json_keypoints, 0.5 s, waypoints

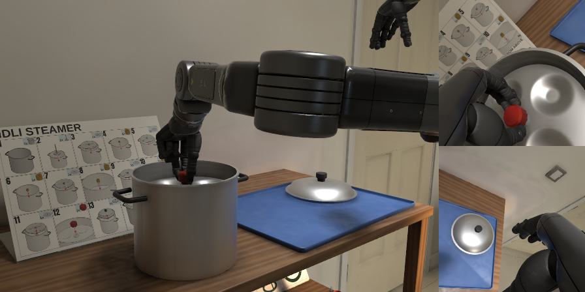R 436 42 459, 0 0 -100, 100 0 0, 96, tips 15 -12 123, 21 106 124, 4 106 125, -13 107 122, -28 104 102. L 385 578 181, -1 0 -100, -99 -12 1, 24, tips 14 -27 124, 23 -65 125, 7 -66 125, -10 -43 56, -22 -42 51. Base. Camera -460 803 403, 93 -33 -18, -33 -94 0
{"right": {"points": [435.9, 42.2, 579.4, 377.6, 41.9, 459.6, 493.6, 41.7, 459.3], "thumb": [15.0, -12.1, 123.1], "index": [21.1, 105.7, 124.2], "middle": [4.0, 106.3, 125.3], "ring": [-12.5, 106.7, 121.6], "little": [-28.1, 104.4, 102.2]}, "left": {"points": [386.1, 578.4, 300.8, 363.1, 575.2, 181.1, 406.4, 580.5, 180.6], "thumb": [14.3, -26.9, 124.3], "index": [23.2, -65.5, 125.4], "middle": [6.8, -65.6, 125.1], "ring": [-9.9, -43.1, 55.9], "little": [-21.7, -41.6, 51.2]}, "base": [0.0, 0.0, 0.000]}

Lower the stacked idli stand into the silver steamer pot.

{"right": {"points": [435.0, 41.7, 579.5, 376.8, 41.5, 459.6, 492.8, 41.3, 459.5], "thumb": [14.9, -12.0, 123.1]}, "left": {"points": [385.2, 578.1, 300.0, 370.0, 576.0, 180.1, 398.0, 579.5, 179.8], "thumb": [18.2, -60.5, 110.3], "index": [20.9, -46.8, 118.3], "middle": [6.3, -51.3, 118.9], "ring": [-10.0, -43.3, 55.6], "little": [-21.0, -40.8, 51.9]}, "base": [-0.1, 0.0, 0.000]}
